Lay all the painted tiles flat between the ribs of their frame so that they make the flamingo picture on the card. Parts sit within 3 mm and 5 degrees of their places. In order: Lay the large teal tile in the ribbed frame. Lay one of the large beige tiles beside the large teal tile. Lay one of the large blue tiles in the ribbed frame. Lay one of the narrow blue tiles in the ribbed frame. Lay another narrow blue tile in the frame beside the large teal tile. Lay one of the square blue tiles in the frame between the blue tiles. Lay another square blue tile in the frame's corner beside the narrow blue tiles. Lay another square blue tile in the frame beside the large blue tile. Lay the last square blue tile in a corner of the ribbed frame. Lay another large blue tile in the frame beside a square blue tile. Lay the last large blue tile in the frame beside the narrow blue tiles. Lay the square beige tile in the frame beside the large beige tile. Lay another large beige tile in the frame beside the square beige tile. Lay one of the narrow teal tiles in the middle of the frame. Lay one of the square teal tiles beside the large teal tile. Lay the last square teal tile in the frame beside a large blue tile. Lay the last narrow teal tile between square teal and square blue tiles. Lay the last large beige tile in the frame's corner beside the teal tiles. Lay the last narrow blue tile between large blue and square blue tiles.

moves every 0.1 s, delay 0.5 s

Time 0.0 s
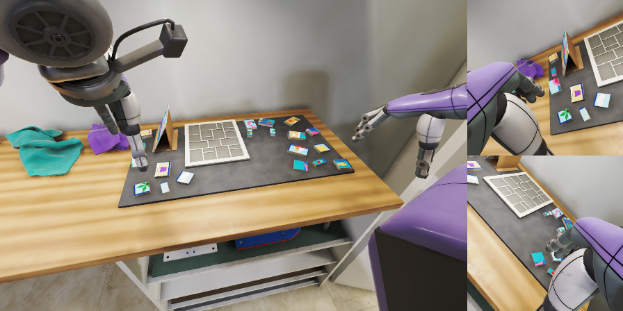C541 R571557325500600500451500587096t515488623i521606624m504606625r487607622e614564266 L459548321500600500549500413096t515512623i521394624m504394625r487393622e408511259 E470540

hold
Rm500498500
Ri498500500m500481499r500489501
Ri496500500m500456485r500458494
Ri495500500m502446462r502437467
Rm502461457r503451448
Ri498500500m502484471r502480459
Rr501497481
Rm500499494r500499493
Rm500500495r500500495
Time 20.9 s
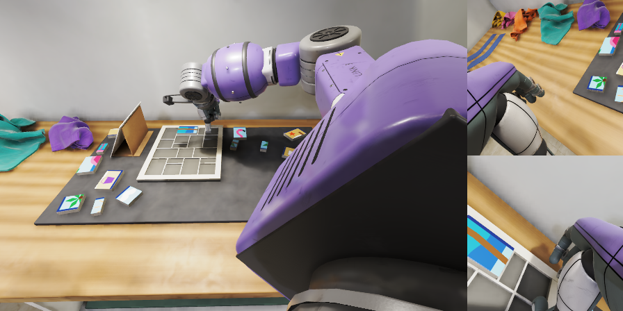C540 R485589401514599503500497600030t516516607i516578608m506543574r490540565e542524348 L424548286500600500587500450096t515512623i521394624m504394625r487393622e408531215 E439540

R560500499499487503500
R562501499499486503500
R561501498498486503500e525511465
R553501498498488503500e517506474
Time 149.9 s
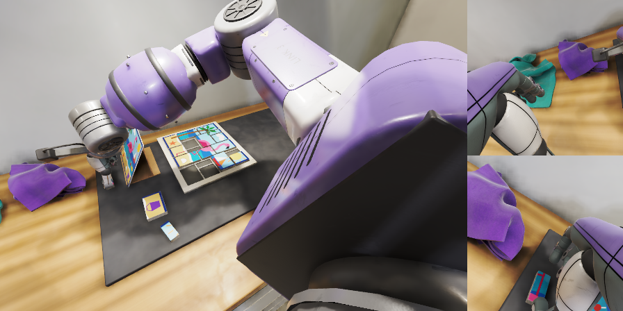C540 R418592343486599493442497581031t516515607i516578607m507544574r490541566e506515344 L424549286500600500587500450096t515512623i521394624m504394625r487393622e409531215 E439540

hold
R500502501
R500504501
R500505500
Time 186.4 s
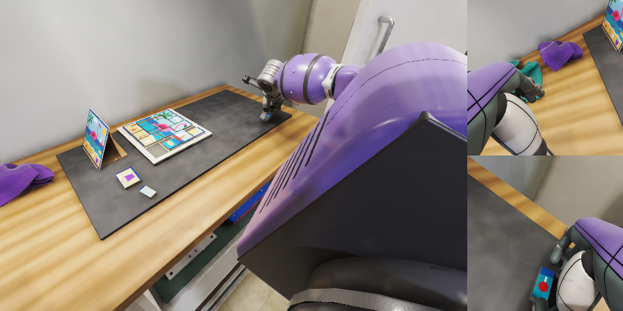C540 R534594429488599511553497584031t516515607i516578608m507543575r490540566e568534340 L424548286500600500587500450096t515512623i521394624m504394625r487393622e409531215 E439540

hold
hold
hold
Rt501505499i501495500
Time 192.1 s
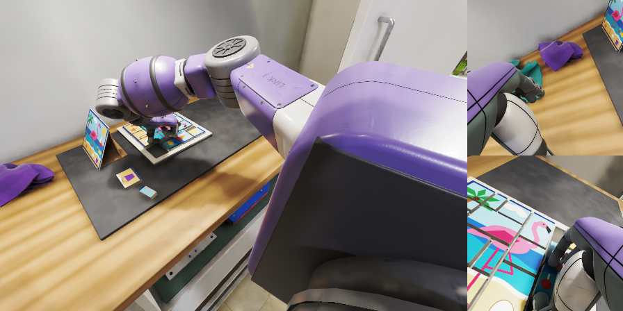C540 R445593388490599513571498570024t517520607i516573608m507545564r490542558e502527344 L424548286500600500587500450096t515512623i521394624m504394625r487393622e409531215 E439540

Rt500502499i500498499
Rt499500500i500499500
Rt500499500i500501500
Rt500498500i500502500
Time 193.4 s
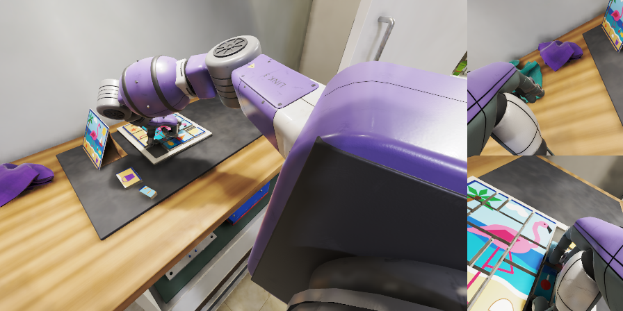C540 R445593388490599513570498571031t516515607i516578608m507544569r490541562e502527344 L424548286500600500587500450096t515512623i521394624m504394625r487393622e409531215 E439540

R500497500r500500501
R500495500500499500500
R500493499500497500500
R499490496500492500500
R498488492500484500500
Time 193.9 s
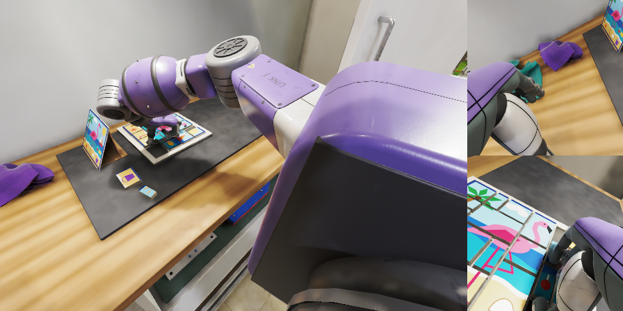C540 R445593388490599513570498571031t516515607i516578608m507543574r490540565e502527344 L424548286500600500587500450096t515512623i521394624m504394625r487393622e409531215 E439540

R496487489500475500500e526492507
R495487486500467500500e532494509
R494487483500462500500e536494508
R495488482500461499500e536498506
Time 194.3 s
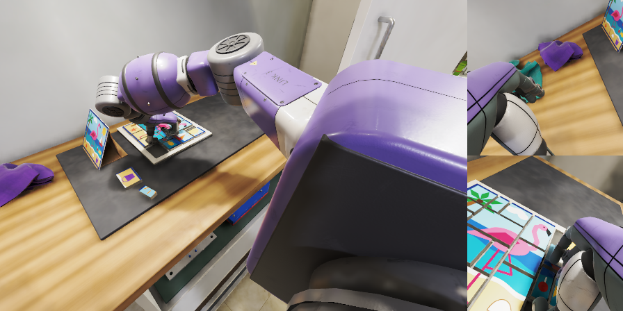C540 R445591387489599513568498573031t516515607i516578608m507543574r490540566e503526345 L424548286500600500587500450096t515512623i521394624m504394625r487393622e409531215 E439540

R493485483500461500500
R494489482499461500500
R493487482499460500500
R494488482499460500500
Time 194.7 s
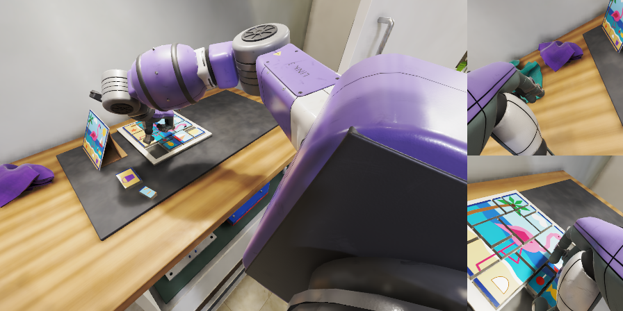C540 R443584381485599507526497596031t516515607i516578608m507543574r490540566e517522348 L424548286500600500587500450096t515512623i521394624m504394625r487393622e409531215 E439540

R494488483500460500500
R494487483500461501500
R493489483499461500500
R493491483499460500500e502502500
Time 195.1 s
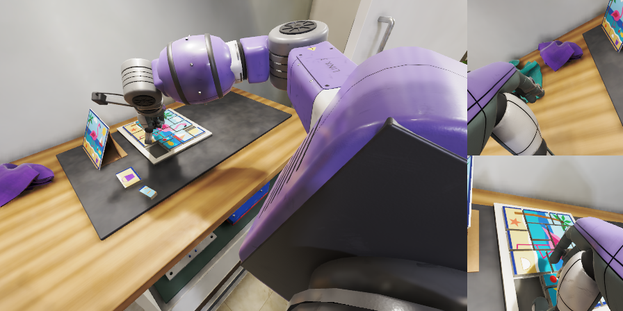C540 R440580374484599499475497597031t516515607i516578608m507543574r490540566e528521349 L424548286500600500587500450096t515512623i521394624m504394625r487393622e409531215 E439540

R493497483499460500500e495505501
R493505483500460500500e487508502
R492512482500459500500
R493520482500459500500
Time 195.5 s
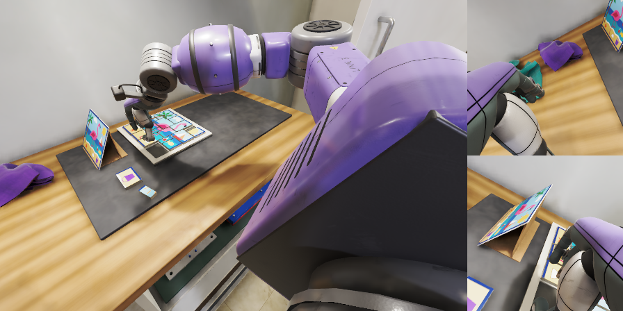C540 R437574366487599491425497566031t516515607i516578608m507543574r490540566e537521349 L424548286500600500587500450096t515512623i521394624m504394625r487393622e409531215 E439540

R493523483500460500500
R494525482500460500500
R494523484500464501500
R495521486500470501500
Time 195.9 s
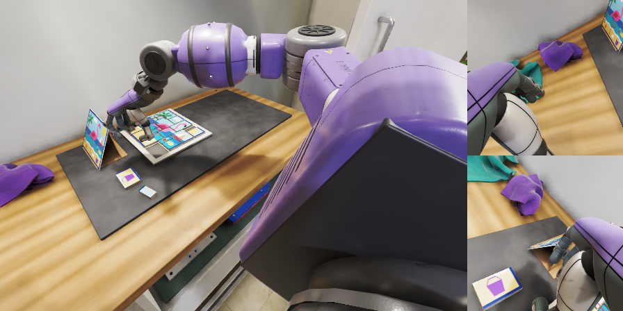C540 R435574358496599485401497513031t516515607i516578608m507543574r490540566e535523349 L424548286500600500587500450096t515512623i521394624m504394625r487393622e409531215 E439540

R496517490500478500500
R498514495500487500500
R499512498500493500500
R500510499
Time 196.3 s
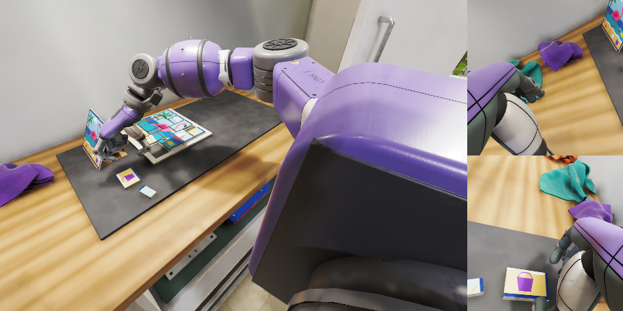C540 R432585350505599485413497450031t516515607i516578608m507543574r490540566e518529348 L424548286500600500587500450096t515512623i521394624m504394625r487393622e409531215 E439540

R500507500
hold
R500501500
hold
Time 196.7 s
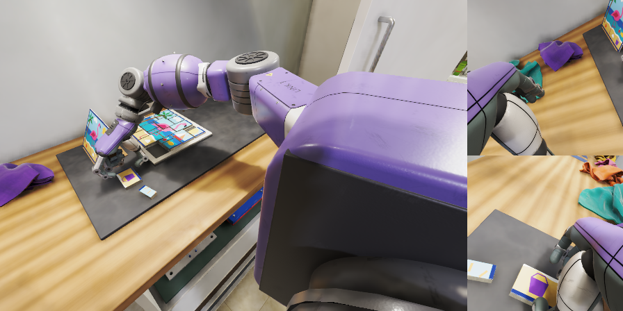C540 R431591347508599487426497432031t516515607i516578608m507543574r490540566e510532347 L424548286500600500587500450096t515512623i521394624m504394625r487393622e409531215 E439540

hold
R500502500
R500504500500501499500
R500505500
R500505500
R500504500
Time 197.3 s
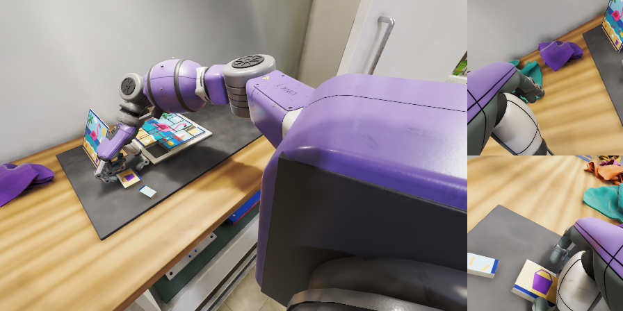C540 R431594347508599487427497431031t516515607i516578608m507543574r490540566e509534346 L424548286500600500587500450096t515512623i521394624m504394625r487393622e409531215 E439540

hold
hold
R500500500
hold
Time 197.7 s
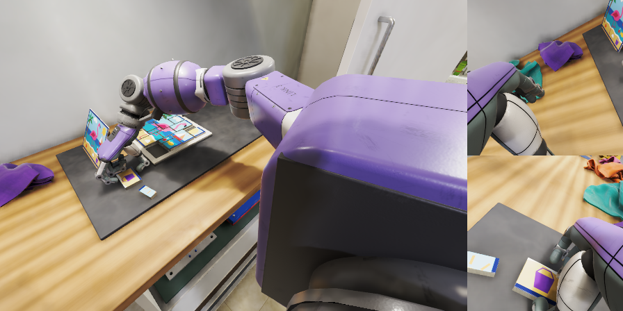C540 R431595347509599487427498432031t516515607i516578608m507543574r490540566e508534346 L424548286500600500587500450096t515512623i521394624m504394625r487393622e409531215 E439540

hold
Rt501506499i501495500
Rt501511499i501489500
Rt500502499i500498499r500500499
Rt500503499i500498498m500500497r500500497
hold
Ri500497499m500500497r500500497
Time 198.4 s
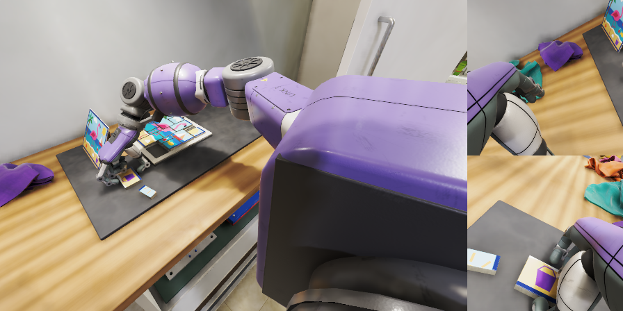C540 R431596347509599487427498432031t516515607i516578608m507543574r490540566e508535346 L424548286500600500587500450096t515512623i521394624m504394625r487393622e409531215 E439540

R500498500m500500497r500500497
R500495500t500504499i500496499m500500497r500500497
R500491500500501500500m500500497r500500497
R500486500500502500500m500500497r500501497
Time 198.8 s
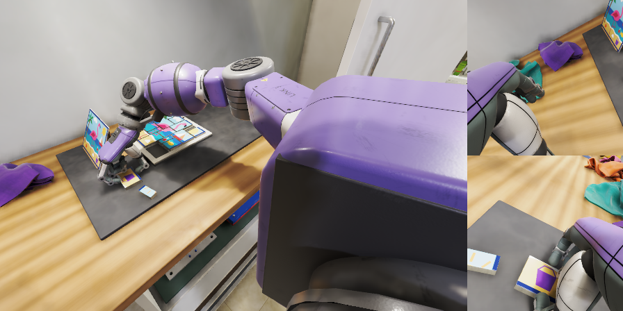C540 R431596347509599487427498432024t516520606i516574607m507544572r490540564e508535346 L424548286500600500587500450096t515512623i521394624m504394625r487393622e409531215 E439540

R501481502500507500500
R502478504500514500500m500501498
R503479507500522500500m500501498r500501499
R504481510499530500500
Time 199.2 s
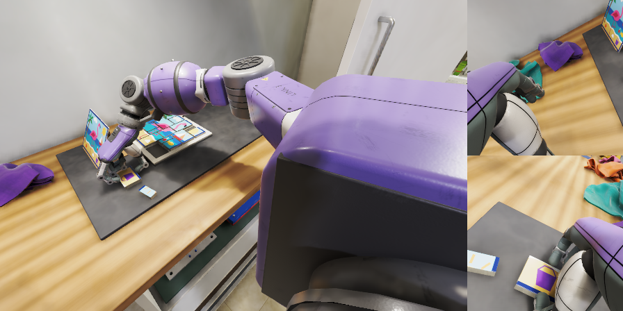C540 R431595347509599487427498432024t516520606i516574607m507544569r490540560e509534346 L424548286500600500587500450096t515512623i521394624m504394625r487393622e409531215 E439540

R505483511499535500500
R505483511500537500500
R504483511500538500500
R504483511499538500500
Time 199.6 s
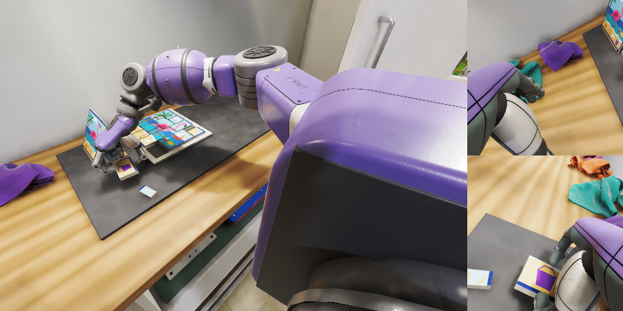C540 R431587348507599486417498444024t516520606i516574607m507544565r490541558e513530348 L424548286500600500587500450096t515512623i521394624m504394625r487393622e409531215 E439540

R505485511499538500500
R505488511499538500500
R504493511500538501500
R504499512500538501500e499498500
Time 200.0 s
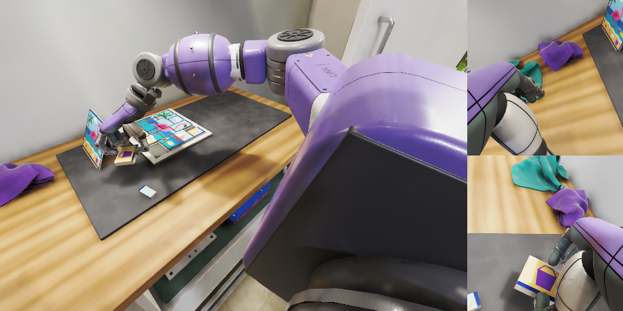C540 R433579353499599484400498492024t516520606i516574607m507545564r490542557e527524349 L424548286500600500587500450096t515512623i521394624m504394625r487393622e409531215 E439540

R504504512500538500500
R504509513500539500500
R504511512500539500500
R504512512500538500500
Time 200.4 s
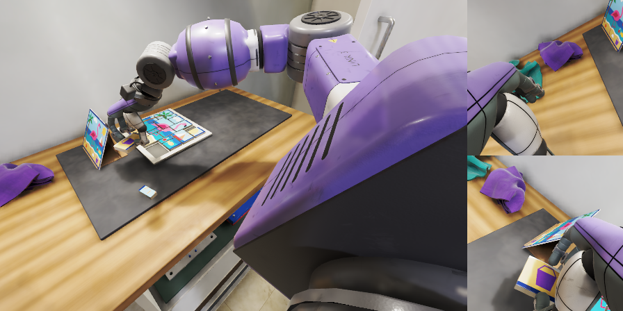C540 R435573358490598486412498547024t516520606i516574607m507545564r490542557e535518348 L424548286500600500587500450096t515512623i521394624m504394625r487393622e409531215 E439540

R505512512500539500500
R505513512500539500500
R504512511501539500500
R504513511501539500500
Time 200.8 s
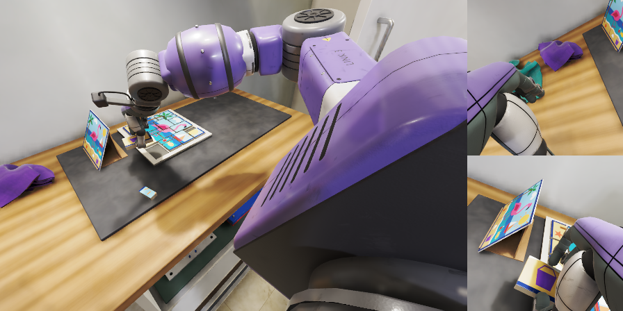C540 R436577363483598493450497587024t516520606i516574607m507545564r490542557e533518348 L423549286500600500587500450096t515512623i521394624m504394625r487393622e409532215 E439540

R504512511500537500500e466507493
R504511511500535500500e470511493
R504510509500530500500
R502508506501523500500
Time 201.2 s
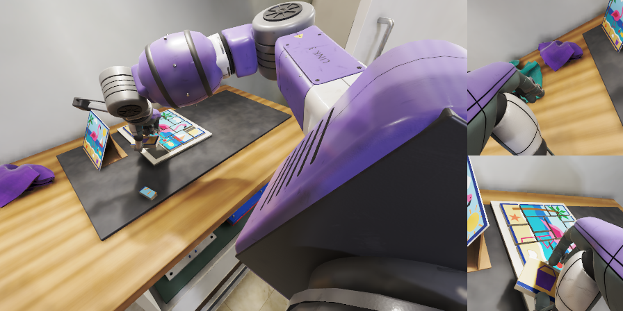C540 R438582369482598505512497599024t516520606i516574607m507545564r490542557e517516347 L423549286500600500587500450096t515512623i521394624m504394625r487393622e409532215 E439540

R501507504501515500500
R501506502500507500500
R501505501
R500504500500500500500
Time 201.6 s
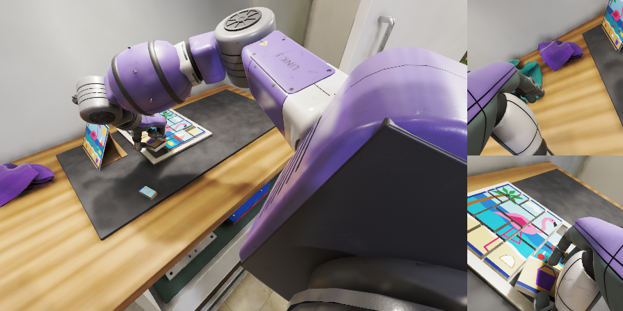C540 R440586374485598513556497583024t516520606i516574607m507545564r490542557e507518345 L424548286500600500587500450096t515512623i521394624m504394625r487393622e409531215 E439540

R500503500
hold
hold
R500500500
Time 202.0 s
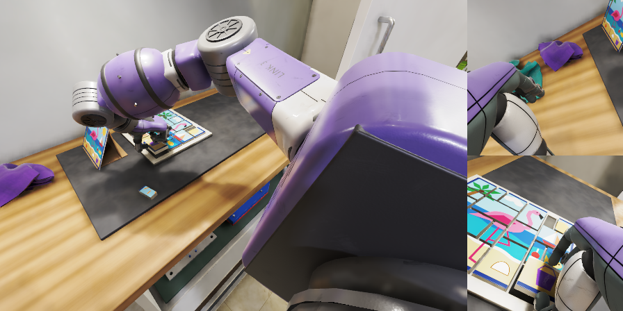C540 R441589375488598516570497571024t516520606i516574607m507545564r490542557e500521343 L424548286500600500587500450096t515512623i521394624m504394625r487393622e409531215 E439540

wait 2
R499502501500501500500
R498504501500502500500
R499505501
R500505500
R500504500
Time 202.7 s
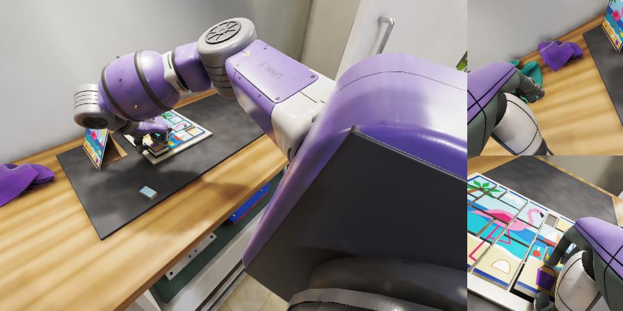C540 R441590375488598516570497571024t516520606i516574607m507545564r490542557e500521343 L424548286500600500587500450096t515512623i521394624m504394625r487393622e409531215 E439540

R500503500
R500502500
hold
hold
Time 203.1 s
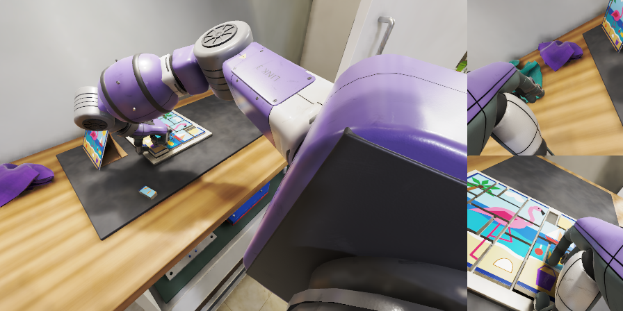C540 R441592376488598516572497570024t516520606i516574607m507545564r490542557e499522342 L424548286500600500587500450096t515512623i521394624m504394625r487393622e409531215 E439540

hold
Rt500502500i500498500
Rt501500500i500499500
Rt500499500i500501500
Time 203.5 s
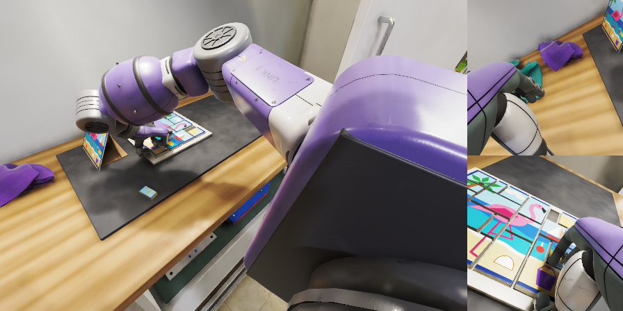C540 R441593376488598516571497570024t516520606i516574607m507545564r490542557e498523342 L424548286500600500587500450096t515512623i521394624m504394625r487393622e409531215 E439540

Rt499498500i500502500
Rt499495501i500504501m500500502r500499502
Ri500503500m500499505r500499505
Rm500499507r500499506
Rm500500506r500499505
Rm500500504r500499504
hold
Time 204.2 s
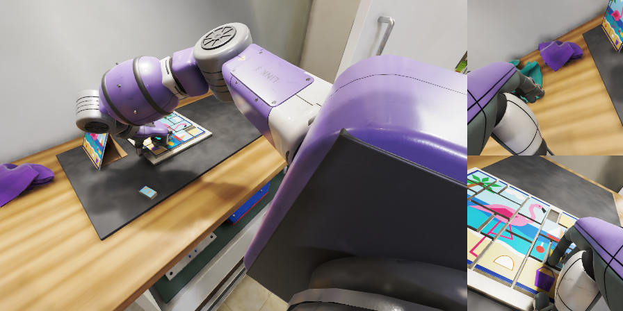C540 R441593376488598516571497570026t516519606i516575607m507545564r490542557e498523342 L424548286500600500587500450096t515512623i521394624m504394625r487393622e409531215 E439540

R500499500m500500502
R500498500
R500496499500499500500
R500493498500497500500
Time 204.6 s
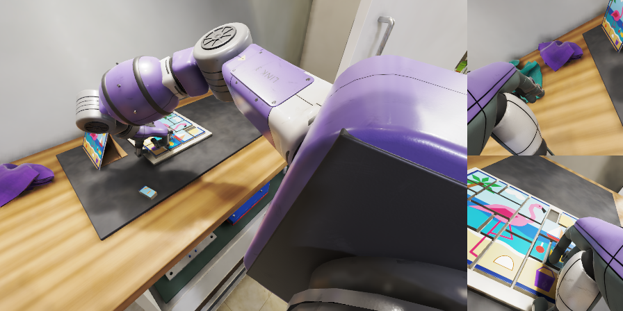C540 R441593376488598516571497570031t516515607i516578607m507544572r490540564e498523342 L424548286500600500587500450096t515512623i521394624m504394625r487393622e409531215 E439540

R501492495500492500500
R502493489500486500500
R504496482499477500500
R504497476499469499500
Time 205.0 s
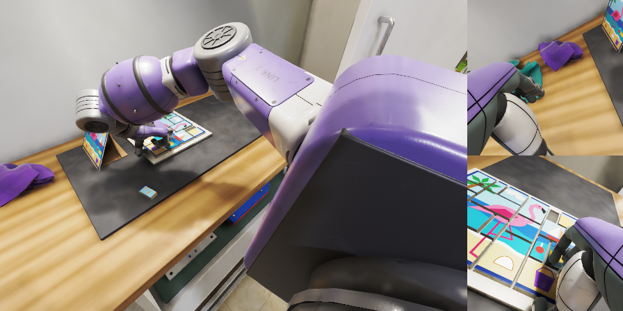C540 R441593376488598516571497570031t516515607i516578607m507544574r490540566e498523342 L424548286500600500587500450096t515512623i521394624m504394625r487393622e409531215 E439540

R505499473500465499500
R505500471500463499500
R504501470499461499500e536503507
R504501471499462499500
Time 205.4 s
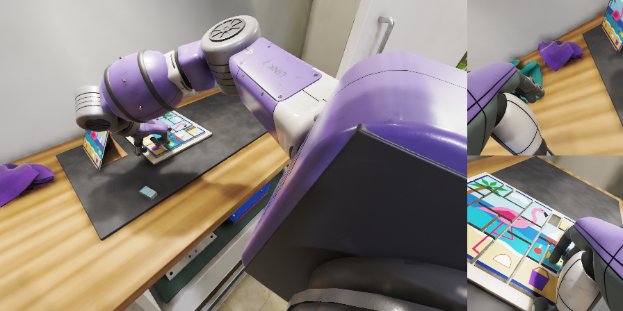C540 R441590373487598515563497578031t516515607i516578607m507544574r490540566e502520344 L424548286500600500587500450096t515512623i521394624m504394625r487393622e409531215 E439540

R505500471499462500500
R505500470500461500500
R505500470500461499500
R504500471500462499500
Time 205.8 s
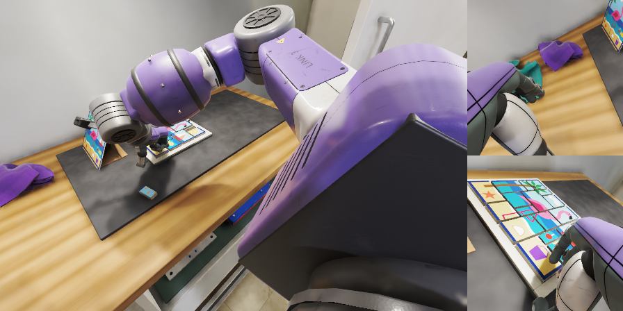C540 R443589361483598507517496599031t516515607i516578607m507544574r490540566e516517347 L424548286500600500587500450096t515512623i521394624m504394625r487393622e409531215 E439540

R504501475500467500500
R503503480500472500500
R502505485499479500500
R501506492499488500500
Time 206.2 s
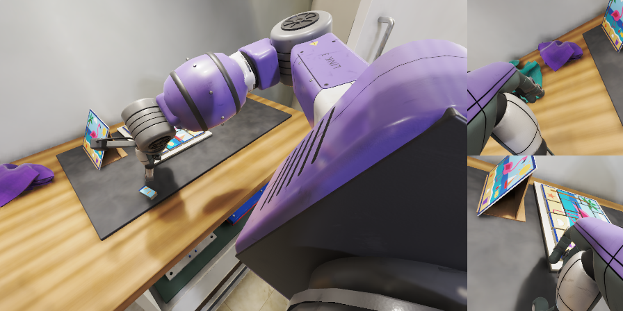C540 R444590348483599497461497592031t516515607i516578607m507544574r490540566e531519349 L424549286500600500587500450096t515512623i521394624m504394625r487393622e409531215 E439540

R501507496500495500500
R501508499
R500507500
R500504500
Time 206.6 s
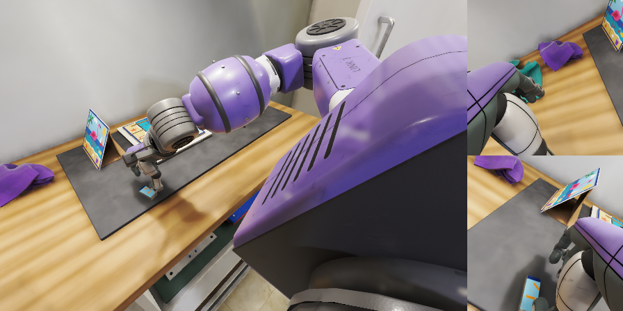C540 R446590337488599490421496561031t516515607i516578607m507544574r490540566e541521348 L424549286500600500587500450096t515512623i521394624m504394625r487393622e409531215 E439540

R500502500
hold
hold
hold
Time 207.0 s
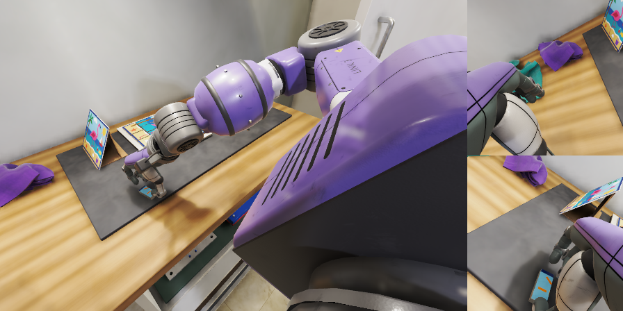C540 R447593334489599489414496552031t516515607i516578607m507544574r490540566e542522348 L424549286500600500587500450096t515512623i521394624m504394625r487393622e409531215 E439540

R500501500
R500503500e498505500
R500505500500500499500
R500504500
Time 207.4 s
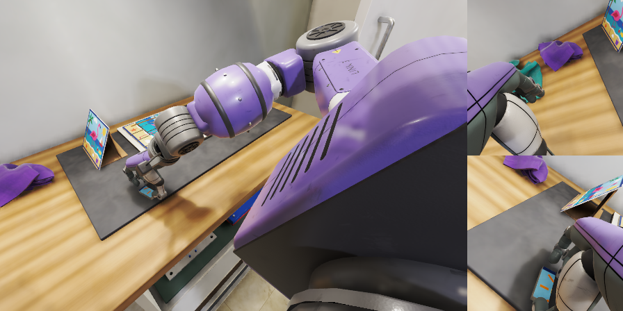C540 R447594334489599488415497552031t516515607i516578607m507544574r490540566e541522348 L424549286500600500587500450096t515512623i521394624m504394625r487393622e409531215 E439540

R500502500
R500502500
hold
hold
hold
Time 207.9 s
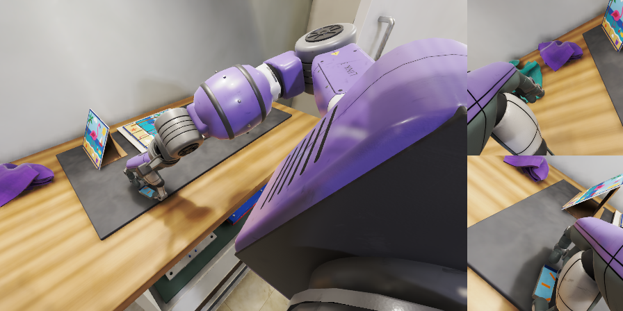C540 R447595334490599489415497552031t516515607i516578607m507544574r490540566e541523348 L424548286500600500587500450096t515512623i521394624m504394625r487393622e409531215 E439540

Rt501505499i500495500
Rt502511499i501489500
Rt500501500i500499500m500500499
Rt500503499i500497499m500500497r500500497
hold
Rm500500497r500500497
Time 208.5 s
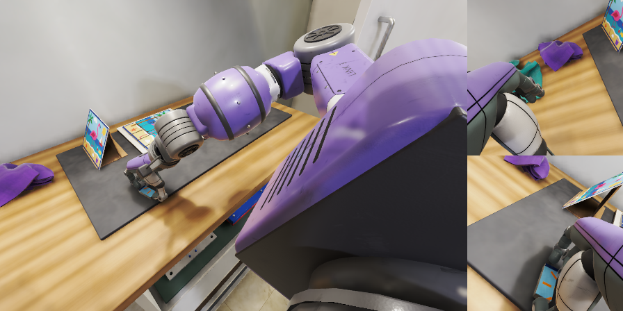C540 R447596334490599488415497552031t516515607i516578607m507544574r490540566e541523348 L424548286500600500587500450096t515512623i521394624m504394625r487393622e409531215 E439540

R500498500t500504499i501496499m500500497r500500497
R500495500i501495499m500500497r500500497
R500491501500501500500m500500497r500500497
R501486504500503500500m500500497r500501498
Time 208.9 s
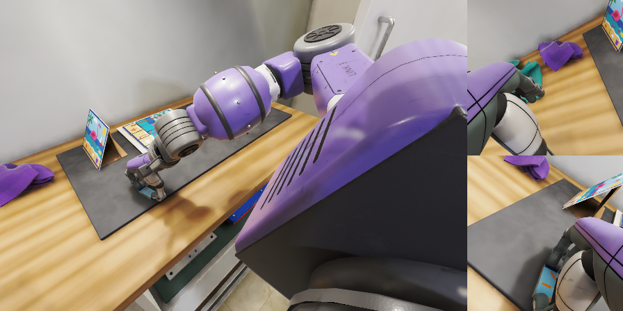C540 R447596334490599488415497552024t516520607i516573607m507544572r490540564e541523348 L424548286500600500587500450096t515512623i521394624m504394625r487393622e409531215 E439540

R503485511500508500500
R504485521499515500500m500500497r500501499
R506490532499524500500
R509495543500532500500m500501499r499501499
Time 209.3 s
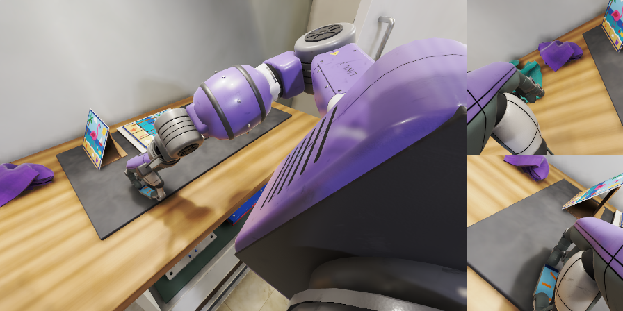C540 R447595334490599488415497552024t516520607i517573608m507544569r490540561e541523348 L424548286500600500587500450096t515512623i521394624m504394625r487393622e409531215 E439540

R511498550500537500500
R511499553500539501500
R511500552501539501500
R511501553501540500500e479496502
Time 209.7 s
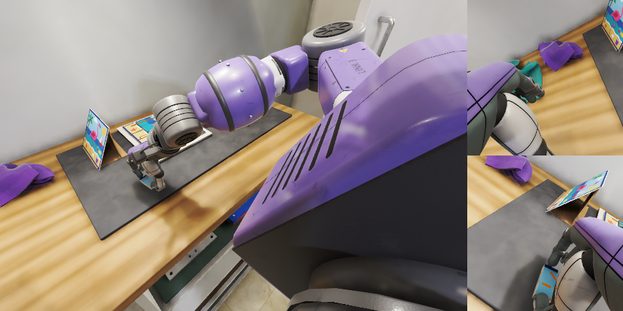C540 R448589339488599489422498562024t516520607i517573608m507544566r490541559e543522348 L424548286500600500587500450096t515512623i521394624m504394625r487393622e409531215 E439540

R511501553501540500500e475498502
R511500552501539500500
R510500551501538501500
R510500551501538501500
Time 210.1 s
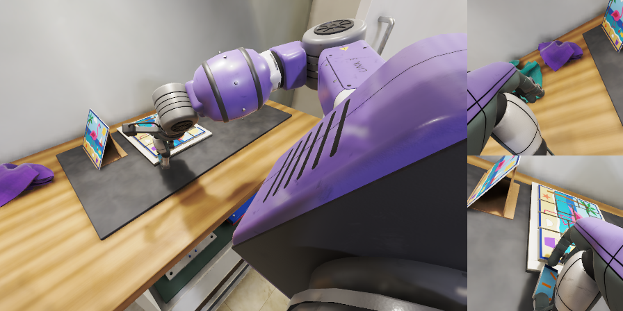C540 R452587360483598495463498593024t516520607i517573608m507545565r489542558e542521348 L424548286500600500587500450096t515512623i521394624m504394625r487393622e409531215 E439540

R509501545501534500500
R507502534501526500500
R504503523501517500500
R502503512501509500500
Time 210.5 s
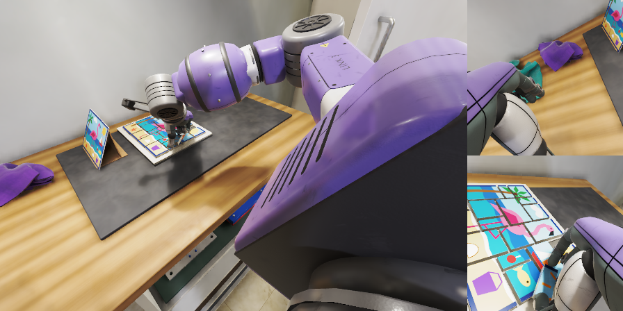C540 R457588383483598506521498598024t516520607i517573608m507545565r489542558e533520349 L424548286500600500587500450096t515512623i521394624m504394625r487393622e409531215 E439540

R501504505501504500500
R500504501
R500503500
R500502500
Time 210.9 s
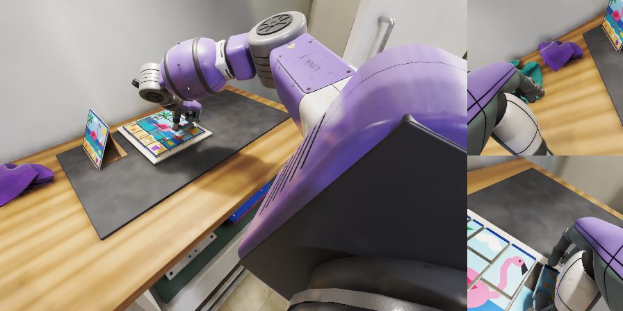C540 R461588401487598514564498577024t516520607i517573608m507545565r489542558e519520348 L424548286500600500587500450096t515512623i521394624m504394625r487393622e409531215 E439540

hold
hold
hold
hold
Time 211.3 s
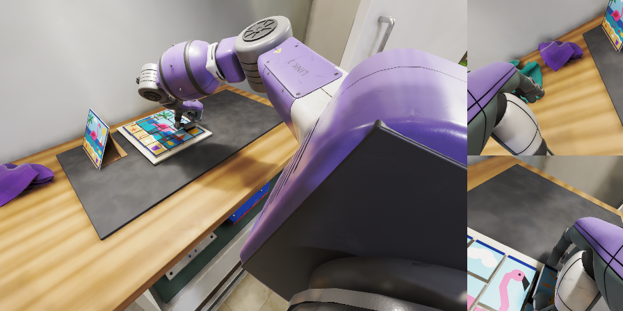C540 R462590405488598516571498571024t516520607i517573608m507545565r489542558e515521347 L424548286500600500587500450096t515512623i521394624m504394625r487393622e409531215 E439540

R500502501499500498500
R500504501498501497500
R500505501498501498500
R500505501
R500504500
R500503500
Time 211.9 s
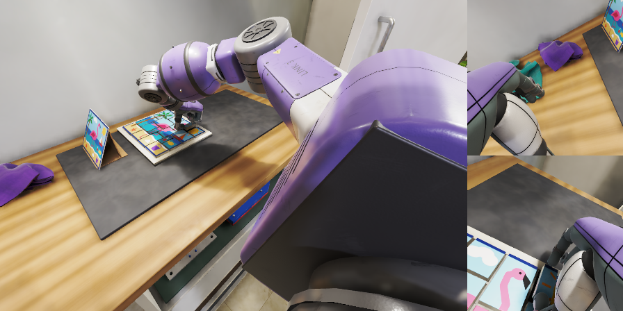C540 R462590405488598516571497571024t516520607i517573608m507545565r489542558e515521347 L424548286500600500587500450096t515512623i521394624m504394625r487393622e409531215 E439540

hold
hold
hold
Rt500502499i500498499
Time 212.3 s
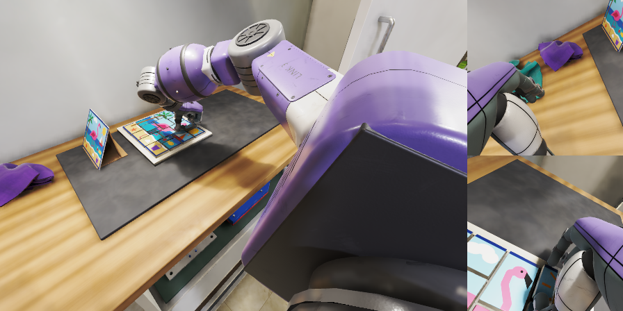C540 R462592405491599513571497570024t516520607i517573608m507545565r489542558e512523347 L424548286500600500587500450096t515512623i521394624m504394625r487393622e409531215 E439540

Rt501500500i500499500
Rt500499500i500501500
Rt499498500i500502500
Rt499497500i500503500
Rt499496501i499504500m500499504r500499504
